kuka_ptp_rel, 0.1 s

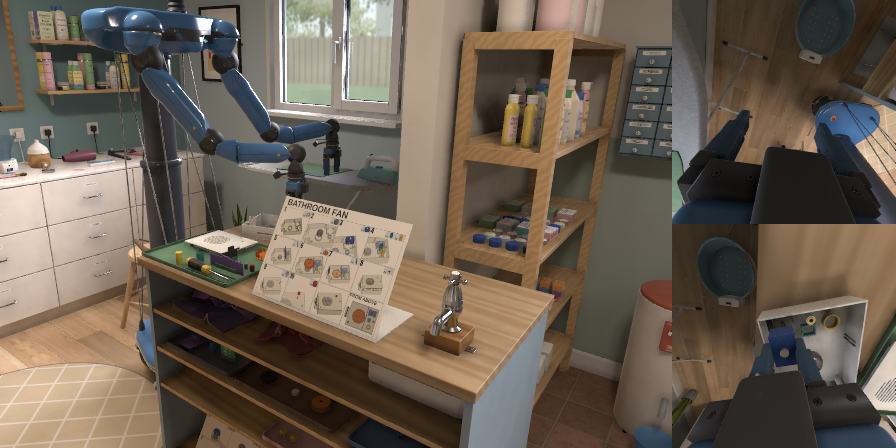R joints -25 32 59 0 -91 15, 570 14 90, 0 0 -100, 17 -99 0, 33. L joints 53 26 73 0 -100 -53, 392 624 121, 0 0 -100, 0 -100 0, 94. Torso joints 833. Base. Camera 1593 -1594 639, -45 84 -30, 88 47 2

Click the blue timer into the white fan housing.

R: PTP_REL {A1 -0.03, A2 0.38, A3 -2.23, A4 0.00, A5 1.83, A6 0.03}
R: GRIP(0.2)
L: PTP_REL {A1 -0.01, A2 0.06, A3 -0.13, A4 0.00, A5 0.05, A6 0.01}
